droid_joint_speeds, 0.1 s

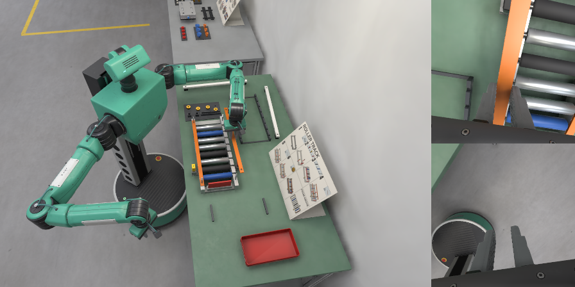R joints 95 80 -83 109 -85 101 -149, 489 -479 192, 0 0 -100, -2 -100 0, 22. L joints 88 44 -81 109 91 -97 13, 551 189 150, 0 0 -100, -79 -62 0, 19. Torso joints 600. Base. Camera 908 -717 1350, -28 54 -80, 87 49 3

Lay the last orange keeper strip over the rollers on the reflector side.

[0.00, 0.00, 0.00, 0.00, 0.00, 0.00, 0.00, 0.80, -0.09, -0.03, -0.03, 0.20, -0.07, 0.07, 0.22, 1.00, 0.001, 0.000, 0.000, 0.00]
